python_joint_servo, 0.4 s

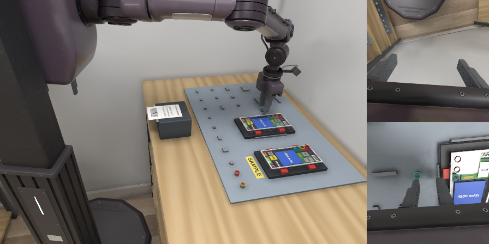R joints 70 96 -98 69 -65 11 -41, 275 -684 45, 0 1 -100, -96 -29 0, 29. L joints -28 -5 -12 134 -30 -110 37, 282 121 51, 0 0 -100, 0 100 0, 110. Torso joints 783. Base. Camera -590 -437 588, 80 6 -60, 9 -100 2
right.servo_j([1.228, 1.668, -1.704, 1.209, -1.134, 0.196, -0.708])
right.gripper.move(0.029)
left.servo_j([-0.490, -0.087, -0.204, 2.337, -0.530, -1.911, 0.646])
left.gripper.move(0.110)
torso.move(0.783)
base.move(0.000, 0.000, 0.000)

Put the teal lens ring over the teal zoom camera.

right.servo_j([1.210, 1.581, -1.706, 1.118, -1.118, 0.213, -0.704])
left.servo_j([-0.493, -0.086, -0.204, 2.338, -0.531, -1.910, 0.647])
